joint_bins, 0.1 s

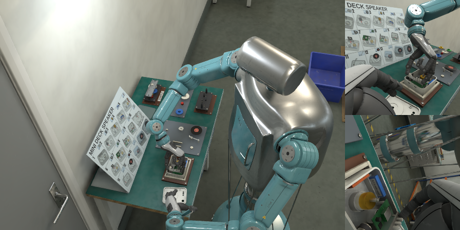R joints 49 38 -76 77 109 -66 -139, 383 -128 865, 23 44 -87, -87 49 1, 33, tips 15 13 124, 15 79 126, 6 43 66. L joints 35 22 -38 67 93 -80 -28, 390 78 927, -64 -38 -67, -51 86 0, 96, tips 15 12 123, 21 -106 124, 4 -106 125. Torso joints 427. Base. Camera 556 856 2367, -12 -65 -75, -97 25 -6

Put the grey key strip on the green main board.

127 127 128 126 128 128 126 49 128 128 128 128 128 128 128 128 128 128 128 128 128 128 128 128 255 128 128 128 128 128 128 128 128 128 128 128 128 128
